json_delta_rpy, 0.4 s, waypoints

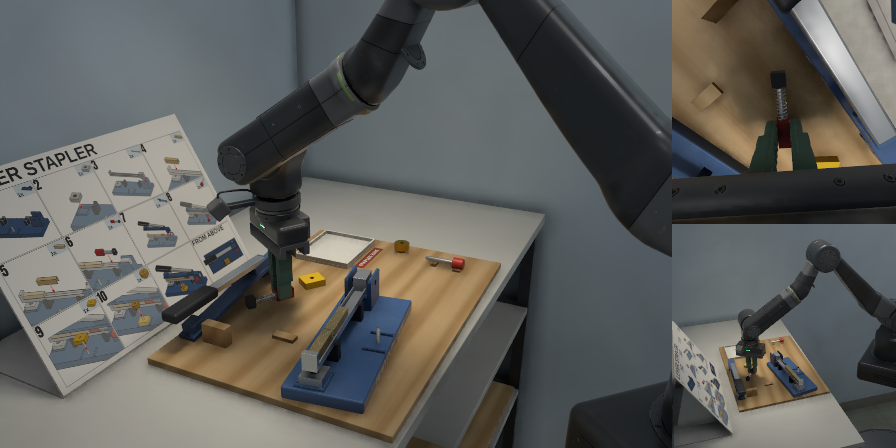R 540 369 888, 0 0 -100, 98 19 0, 12. Base. Camera -324 558 1349, 88 -28 -38, -31 -95 -1

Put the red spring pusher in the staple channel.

{"arm": {"position": {"x": -31.7, "y": -19.4, "z": 34.9}, "rotation": {"roll": 0.0, "pitch": -0.1, "yaw": -18.1}, "grip": 0.08}, "base": {"forward": 0.6, "left": -0.3, "turn_left": 0.0}}
